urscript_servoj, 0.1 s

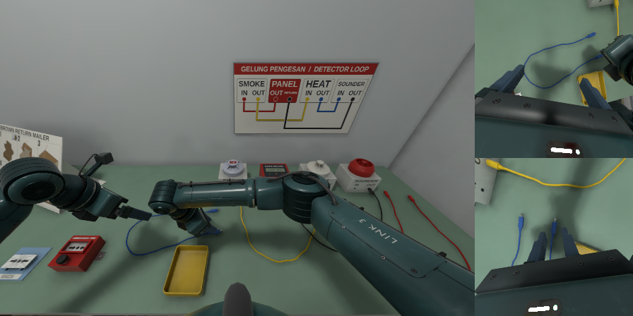R joints 76 -14 -96 73 63 -105 145, 413 90 70, 24 -36 -90, -84 -54 -1, 30. L joints 11 57 2 133 66 -95 13, 396 295 176, 42 -19 -89, -43 -90 0, 110. Torso joints 454. Base. Head 0 35. Camera 117 1 540, 82 0 -57, 0 -100 0
servoj([1.3202, -0.2484, -1.6691, 1.2684, 1.0909, -1.8259, 2.5282]) # right
rq_move(186) # right
servoj([0.1928, 0.9976, 0.0339, 2.3206, 1.1567, -1.6589, 0.2306]) # left
rq_move(0) # left
set_torso([0.454])
set_base([0.000, 0.000, 0.0000])
set_head([0.0015, 0.6093])

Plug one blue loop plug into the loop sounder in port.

servoj([1.3081, -0.2564, -1.6745, 1.2537, 1.0797, -1.8116, 2.5242]) # right
servoj([0.1907, 0.9973, 0.0359, 2.3205, 1.1574, -1.6578, 0.2294]) # left
